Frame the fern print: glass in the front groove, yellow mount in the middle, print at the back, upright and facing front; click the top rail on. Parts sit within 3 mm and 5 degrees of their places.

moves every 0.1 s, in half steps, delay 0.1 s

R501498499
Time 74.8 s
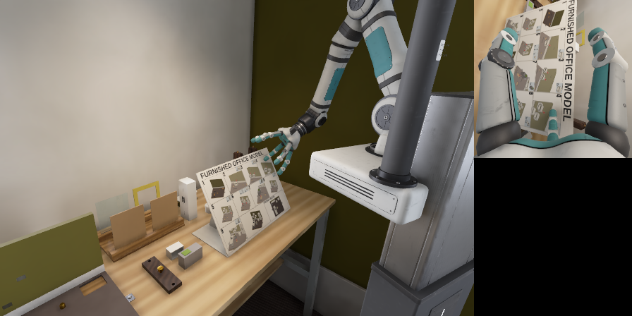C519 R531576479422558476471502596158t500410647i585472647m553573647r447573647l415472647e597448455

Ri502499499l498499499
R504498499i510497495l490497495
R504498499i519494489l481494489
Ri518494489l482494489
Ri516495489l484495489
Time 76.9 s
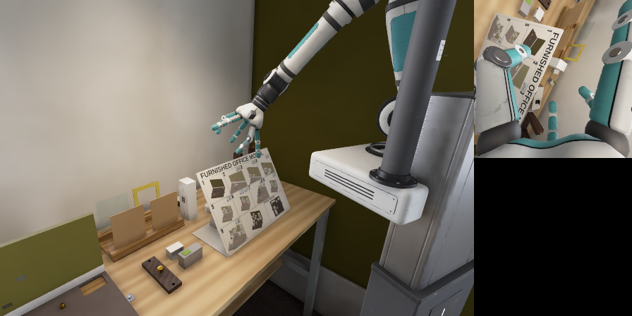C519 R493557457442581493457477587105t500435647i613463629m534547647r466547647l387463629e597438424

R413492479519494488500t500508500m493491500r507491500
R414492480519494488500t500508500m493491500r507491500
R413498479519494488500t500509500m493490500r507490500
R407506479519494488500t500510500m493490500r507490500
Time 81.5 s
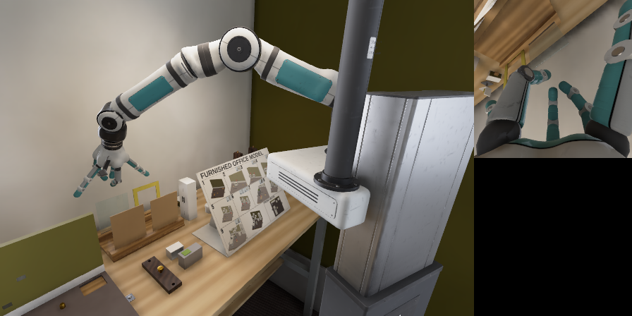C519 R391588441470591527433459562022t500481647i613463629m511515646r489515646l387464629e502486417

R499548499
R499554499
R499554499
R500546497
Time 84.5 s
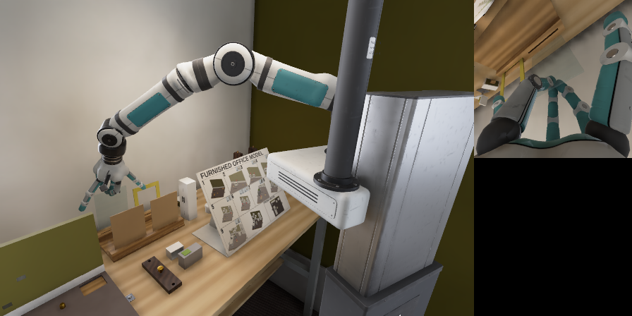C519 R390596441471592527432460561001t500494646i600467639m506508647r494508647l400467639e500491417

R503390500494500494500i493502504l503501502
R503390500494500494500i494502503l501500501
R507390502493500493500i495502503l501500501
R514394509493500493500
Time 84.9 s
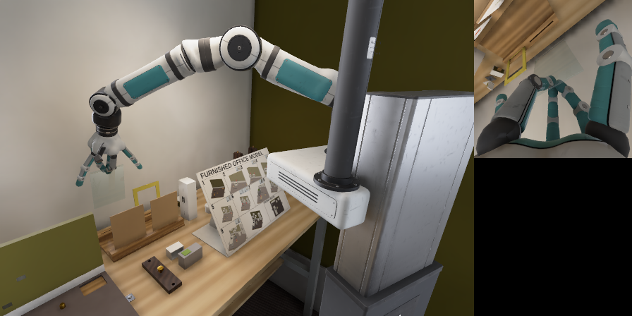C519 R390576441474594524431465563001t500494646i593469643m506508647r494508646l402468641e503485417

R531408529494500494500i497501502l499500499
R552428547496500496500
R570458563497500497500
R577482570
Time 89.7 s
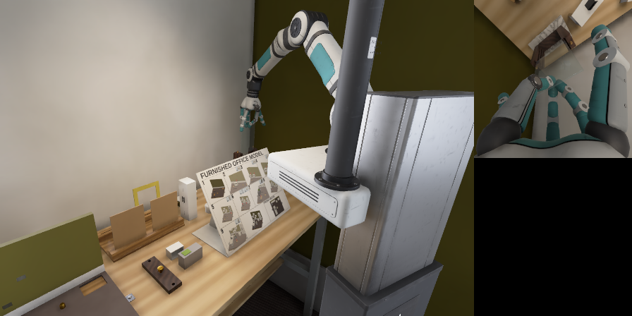C519 R516564564490599509427487567001t500494646i589471645m506508647r494508647l405469643e557464470

hold
R503498497
hold
hold
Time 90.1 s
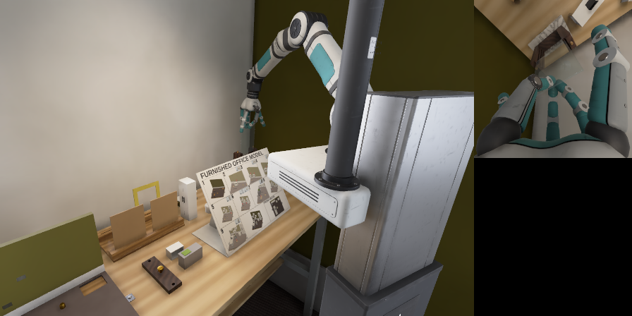C519 R516565564490599509427487567001t500494646i589471645m506508647r494508647l405469643e557465470

hold
R503518500
R503540500
R503564500
R501580499
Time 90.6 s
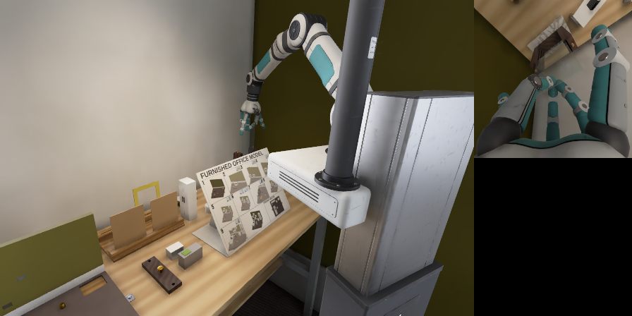C519 R516570564490599509427487567001t500494646i589471645m506508647r494508647l405469643e557466472

R503590497
R503588497
R503576497
R501560499
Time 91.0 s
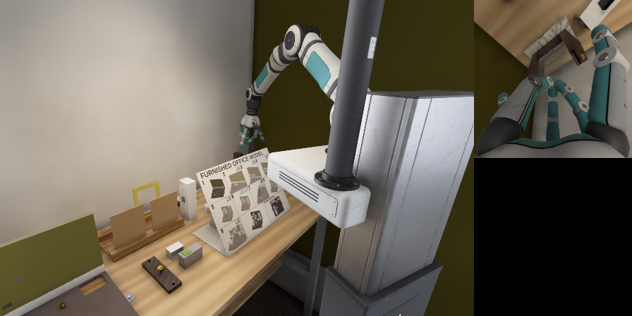C519 R516591564491599509427487567001t500494646i589471645m506508647r494508647l405469643e554476478

R503542500
R503526500500500500500
R501512499
hold
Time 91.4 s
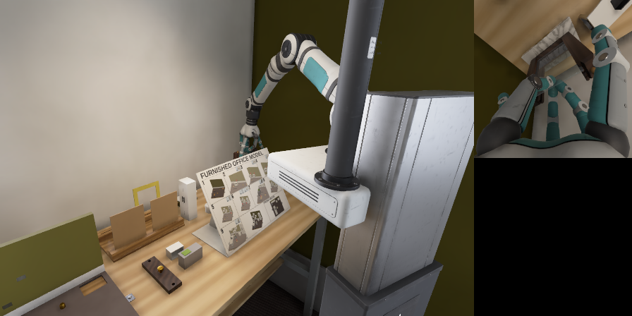C519 R516599564491599509427487567001t500494646i589471645m506508647r494508647l405469643e553479481

Rt501514491m490489491r511488489
hold
Rt501510493m492492493r508490492l497499498
Rt500504498m497497498r503497498l499500499
R503494500t500499500m501500500r500500501l499500500
R504492499m500501500r500501500
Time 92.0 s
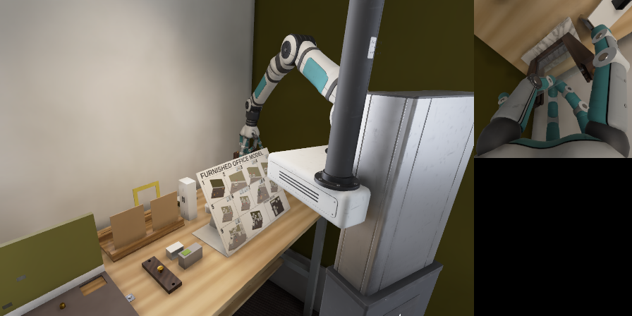C519 R516600564491599509427487567003t500493647i589471645m506508647r493509647l406470644e553480481

R503488497t500500499m500501499r500500499l498499499
R501472499t500500499m500501499r500501499
R499450496t500496499i504499498m501502499r499502499l497499498
R486430483t500492500i511497494m503504500r497505500l493498495
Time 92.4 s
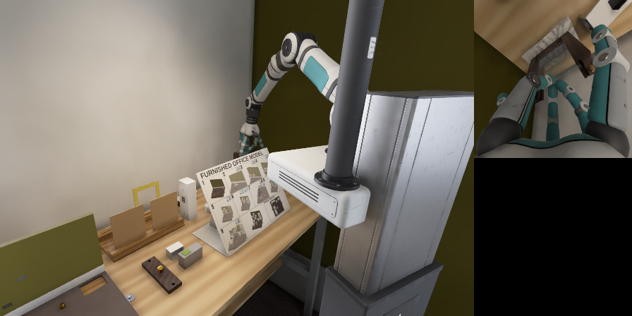C519 R516595564491599509427487567005t500492646i589471645m507510647r493510647l404469643e554478480

R469424466501500501500t500490501i515495491m504506500r495507500l492497494
R446448447503500503500i515495490r496505500l488496490
R427480431504500504500i512496491r498503500l491497493
R419498425504500504500i509497493l492497494
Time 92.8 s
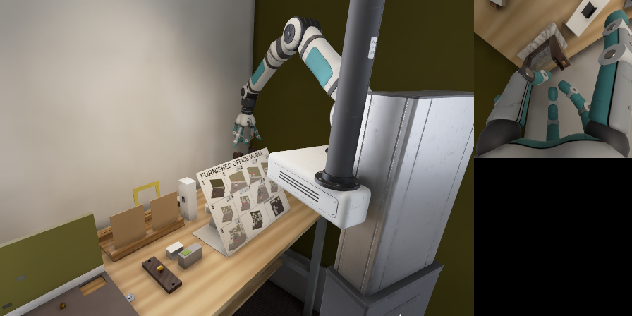C519 R507583555489599511427485567021t500482647i605466636m511515647r489515646l398467638e553469472

R421498424504500504500t500499500
R421498424503500506500i503499497
R421498424503500506500l495499495
R422498422503500506500l495499495
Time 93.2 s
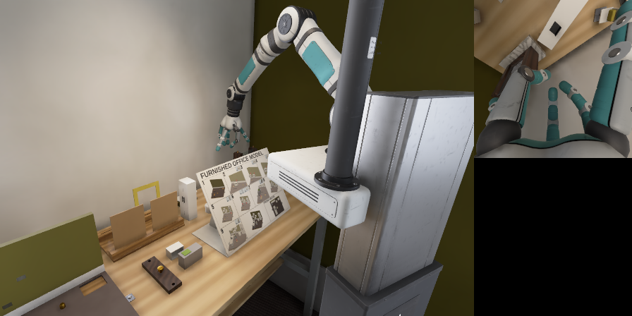C519 R486583537486598514428480566023t500481647i612464630m512516647r488516646l392465633e544463461

R422498422503500506500
R422498425504500504500
R422498425504500504500
R421496424503498506500
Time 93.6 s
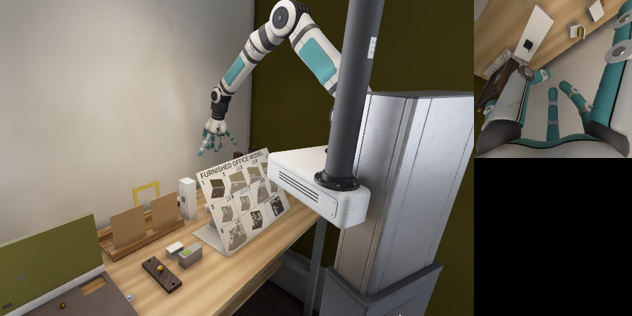C519 R470583523483597517428476566023t500481647i612464629m512516647r488516646l388464629e539461455

R422498422503498506500
R423498424503500506500
R423498424503500506500
R422496425504500504500
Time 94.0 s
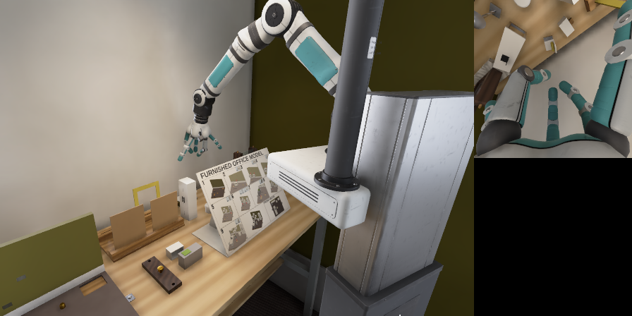C519 R450583504479596519429472565023t500481647i612464629m512516647r488516646l387464629e531462445

R421498424504500504500
R421502424503500506500
R422506425503500506500
R423514427503500506500
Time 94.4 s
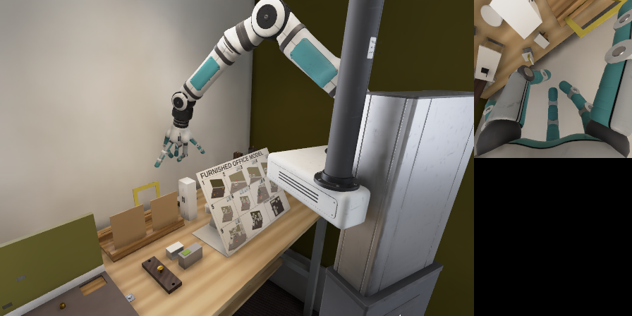C519 R434584490477595522430468564023t500481647i612464629m512516647r488516646l387464629e524464440

R426524427
R429534430501498501500
R434542435501498501500
R450536448
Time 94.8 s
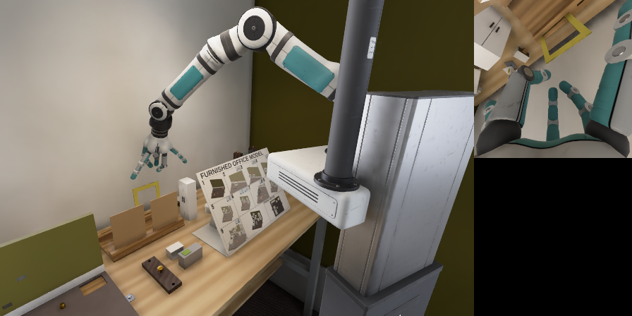C519 R416592473475594523430466563023t500480647i612464629m512516647r488516646l387464629e512475432

R467524466
R485510481
hold
hold
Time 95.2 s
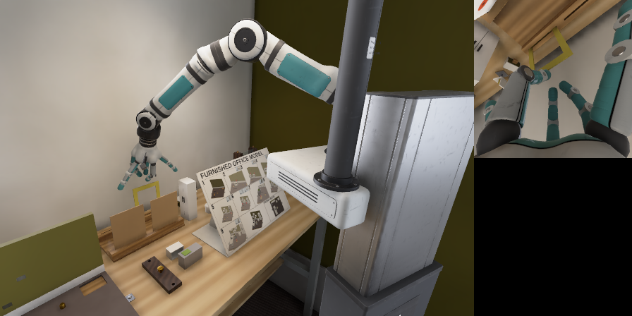C519 R411596468475594523430466563023t500480647i612464629m512516647r488516646l387464629e508479431

hold
R503512500
R501528501
R501536501
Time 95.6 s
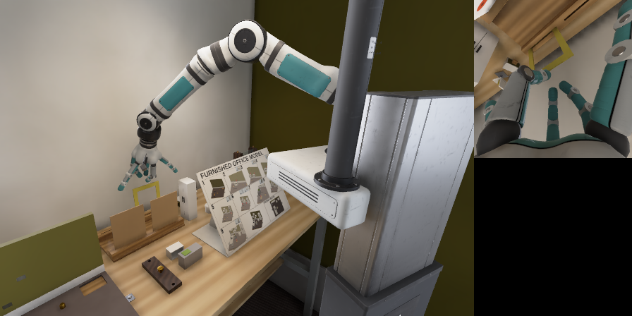C519 R411599468475594523430466563023t500480647i612464629m512516647r488516646l387464629e507481431

R503536500500500503500
R504532499
R504524499
R503510500500500500500
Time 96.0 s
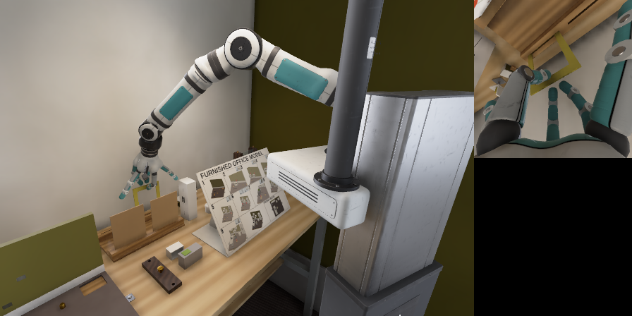C519 R411606468474594523431465563023t500480647i612464629m512516647r488516646l387464629e505485432

hold
R504498499
hold
hold
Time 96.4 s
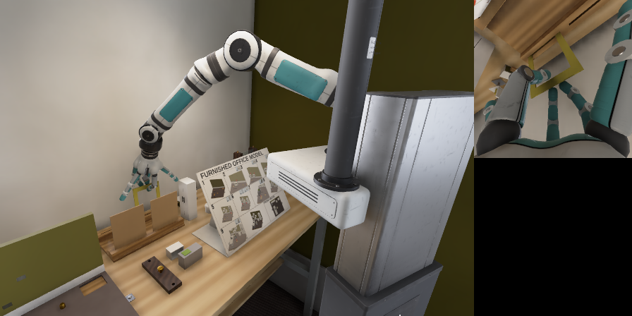C519 R411607468474594523431465563023t500480647i612464629m512516647r488516646l387464629e505485432

hold
Rt500504500m498497500r502497500
Rt500505500m497496500r503496500
Rt500505500m497496500r503496500
Rt500505500m496495500r503496500
Rt500505500m496495500r503496500
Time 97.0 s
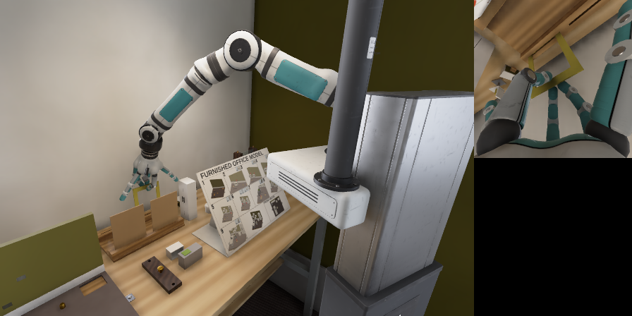C519 R411607468474594523431465563014t500486647i612464629m509512647r491512647l387464629e505485432

Rt500505500m496495500r503496500
Rt500505500m496495500r503495500
Rt500505499m495494501r504495499
Rt500500499m498497499r505494501
